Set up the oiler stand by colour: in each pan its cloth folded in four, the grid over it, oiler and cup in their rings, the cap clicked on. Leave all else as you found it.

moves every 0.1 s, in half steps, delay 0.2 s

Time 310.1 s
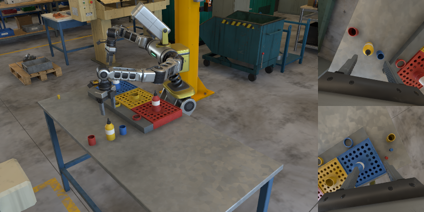C529 R398682743480598491460501592070e417644820 L427694582501600500550499587075e492654609

R429540550 L498556498
R440558542500504502497 L500556500
R454572531501504504500 L502554500
R467578523499504504500 L500550500
R476570518 L500542500
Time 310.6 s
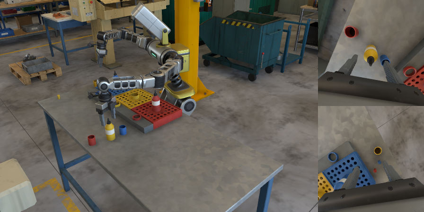C529 R379693756479597491463500593067e420652827 L426709581500600500549500587075e493660608

R482558515500502500500 L500534500
R485544510500502500500 L500528500
R489530508 L500520500
R495514505
R500504500
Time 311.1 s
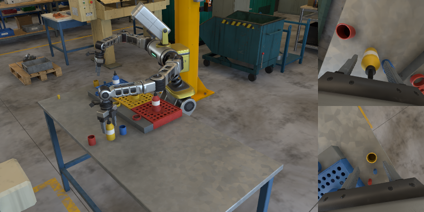C529 R373709761478597491465500594067e421657828 L426719581500600500549500587075e493664608

hold
L500500500
R500500500 L500500500500500500478
hold
hold
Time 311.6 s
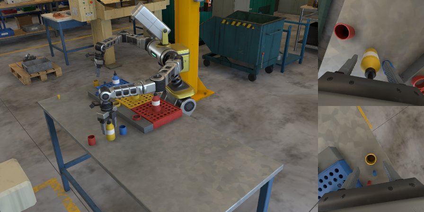C529 R373711761477597491465500594067e421657828 L426720581500600500549500587075e493664608

hold
L500500500500500500490
hold
hold
hold
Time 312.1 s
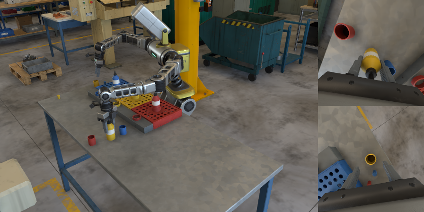C529 R373711761477597491465500594067e421657828 L426720581500600500549500587047e493664608

L500482500500500500495
L500462500
L500440500
L500424500
L501414506500502500500
L502416516500504500500
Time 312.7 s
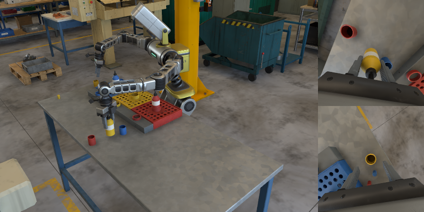C529 R373711761477597491465500594067e421657828 L426708581500600500549500587047e493659608

L511438543500506500500
L517462568
L521482584502504500500
L522494590502506500500e539498490
Re500490498 L524502589
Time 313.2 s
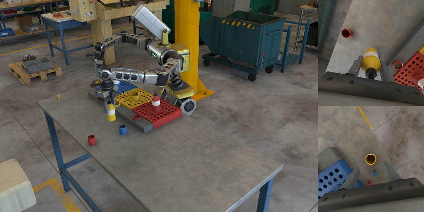C529 R373711761477597491465500594067e421657828 L429693594500600499553501585047e499655606

L523502592502504500500
L523502592502504500500
L523502592502504498500
L523500592502504498500
L523500592502506500500
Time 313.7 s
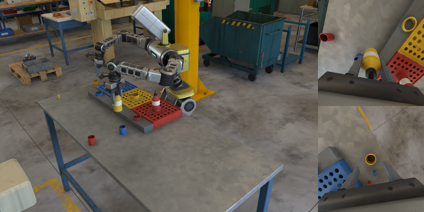C529 R373711761477597491465500594067e421656828 L436694619500600499557500582047e504655605

L523502592
L523502592502504500500
L523502592500506500500
L522500590500506500500
L522500590502504500500
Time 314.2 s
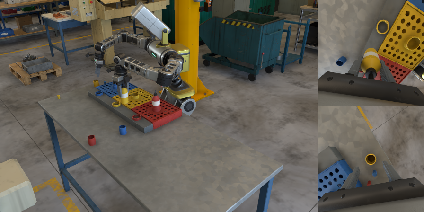C529 R373711761477597491465500594067e421656828 L442694644500600499561501580047e501655606

L522500590502504500500
L522500590e452486520
L522500590500504500500e447482525
L522502586e444486529
L520508578e446490531
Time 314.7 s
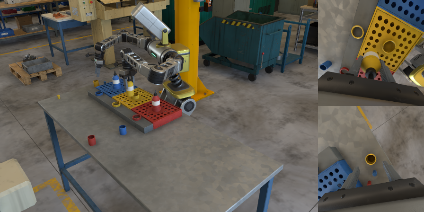C529 R373711761477597491465500594067e421655828 L448694669500600499563501577047e489651611

L516520560e457498525
L510532541e470508517
L505532521e483516509
L501526508e496514499
L500516500e500506500
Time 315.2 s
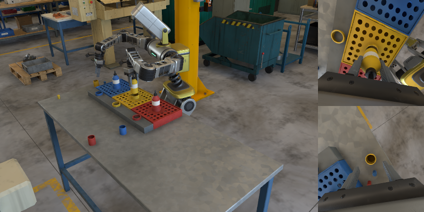C529 R373711761477597491465500594067e421655828 L452700683500600500564501577047e478652616

hold
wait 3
L498500500
L498504500
L500508500
L500512500
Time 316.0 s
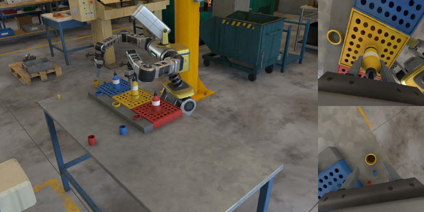C529 R373711761477597491465500594067e421655828 L451703683500600500564500577047e478653616

L500512500
L500512500
L500512500
L500512500
L500510500
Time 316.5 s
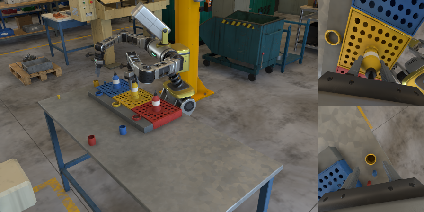C529 R373711761477597491465500594067e421655828 L451706683500600500564500577047e478655616

L500508500
L500506500
L500504500
hold
hold
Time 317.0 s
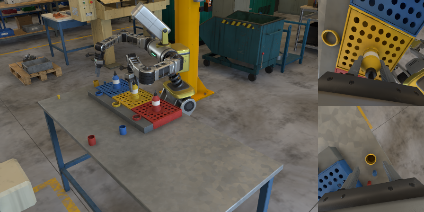C529 R373711761477597491465500594067e421655828 L451709683500600500564500577047e478656616

L502502500500500500510
L502500500
hold
hold
L500500500500500500517
hold
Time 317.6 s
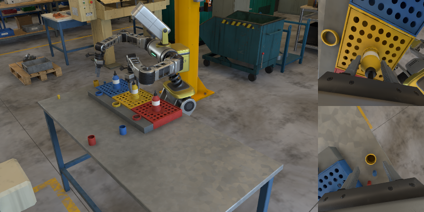C529 R373711761477597491465500594067e421655828 L451709683500600500564500577057e478656616

hold
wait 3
L500480500
L500460500
L498440502
L498424500
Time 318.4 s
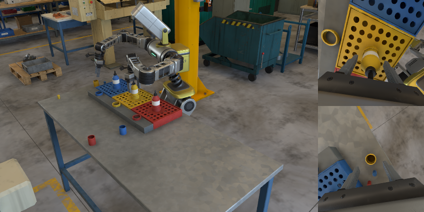C529 R373711761477597491465500594067e421655828 L451706683500600500564500577074e478654616

L500412498
L498414488
L490440459500492500500
L483470430503484504500
L480496412503476506500
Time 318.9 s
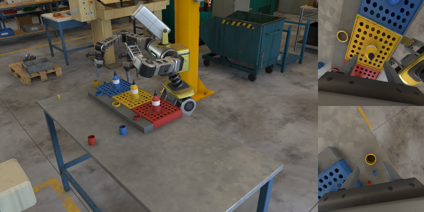C529 R373711761477597491465500594067e421655828 L451685681499600500563501577074e481645616

L481512408501472506500e571518463
L481518406501472506500
L485520407501472508500
L491524406501472508500
L496528408501472508496
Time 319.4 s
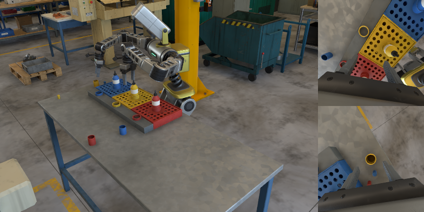C529 R373711761477597491465501594067e421655828 L446685657494600502543501590074e500651606

L500530409501472508500
L500530409501472508500
L500528409501472508500
L500528409501472508500
R498508498 L502530409501472508500
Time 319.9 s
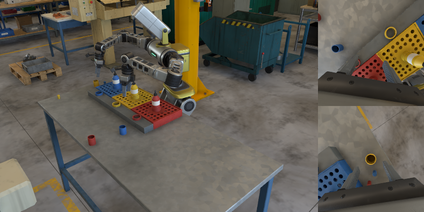C529 R373711761477597491465501594067e421655828 L445693631486599501517501598070e518657603

R496516499 L502530409501472508496
R494524499 L500530409501476506500
R494528499 L500532409501484504500
R491534497 L497540415500492502500
R491536497 L495552428
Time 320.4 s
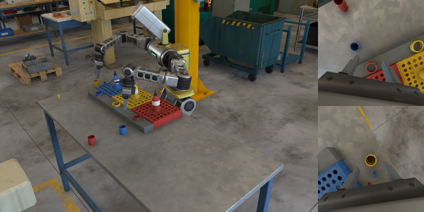C529 R372714761477597491465500594067e420657828 L445701606480598499493500600066e528660603

R491536497 L489568455
R491534497 L485578482e488510498
R493530497 L485572496e488510500
R495522497 L486556498e490508500
R496516499 L490544500
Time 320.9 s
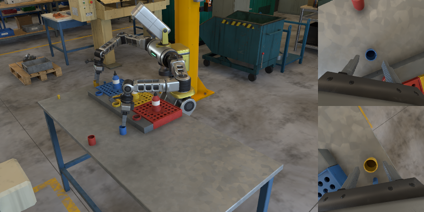C529 R369724760478597491465500594067e418660826 L443719593480598499491500600066e525663603

R496512501 L492532501
R498506500 L496516501
L500504500
hold
hold
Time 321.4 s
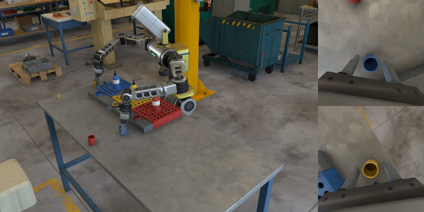C529 R368727759477597491465500594067e418660825 L441728593480598498491500600066e523665603

R500500500500500500479 L500500500500500500480
hold
hold
hold
R500500500500500500488 L500500500500500500488
